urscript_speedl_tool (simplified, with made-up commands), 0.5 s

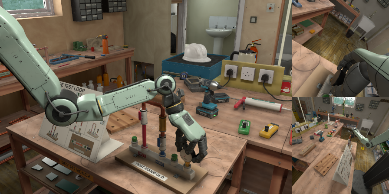R 144 528 783, -9 99 10, 75 13 -65, 50, tips 19 21 149, 31 89 150, 8 89 150, -14 51 67. Base. Camera 1516, -1 37 93, 100 2 0

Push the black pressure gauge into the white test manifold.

speedl(in_tool([0.001, -0.003, -0.010, 0.01, 0.00, 0.00]), a=5)
rq_move(130)
set_thumb([0.000, -0.025, 0.002])
set_index([0.002, 0.017, 0.002])
set_middle([0.000, 0.017, 0.002])
set_ring([0.000, 0.000, 0.000])
set_base([0.000, 0.000, 0.000])
